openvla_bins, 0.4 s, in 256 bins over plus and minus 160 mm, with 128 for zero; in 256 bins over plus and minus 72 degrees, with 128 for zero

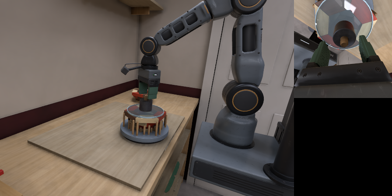R 2 -19 693, -7 96 29, -48 -28 83, 68. Base. Camera 373, 7 -96 -29

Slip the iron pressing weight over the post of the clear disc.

146 79 96 128 128 128 255 128 128 128
